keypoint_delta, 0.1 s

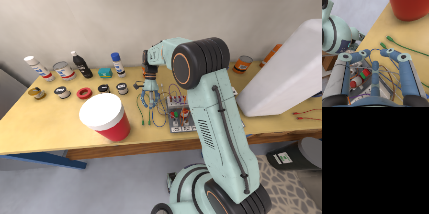R -62 503 362, -4 80 -60, -21 58 78, 28, tips 0 -22 146, 19 11 147, -19 11 146. Base. Head -5 55. Camera 639, 0 82 57, 100 0 0

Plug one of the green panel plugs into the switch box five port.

R478559524510480483521494485t500500500i500501500m500500500 B500500500
